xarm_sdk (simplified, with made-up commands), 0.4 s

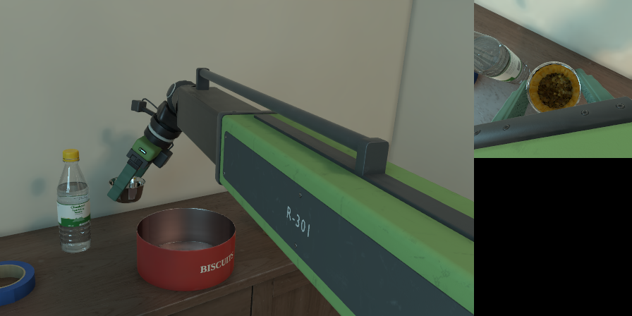R 571 -679 112, 55 -3 -83, -5 -100 0, 77. Camera 169 246 487, 15 -95 -29, -98 -17 5
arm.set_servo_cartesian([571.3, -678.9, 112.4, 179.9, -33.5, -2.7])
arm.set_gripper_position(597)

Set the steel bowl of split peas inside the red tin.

arm.set_servo_cartesian([571.3, -678.9, 129.5, 179.9, -32.5, -2.7])
arm.set_gripper_position(530)
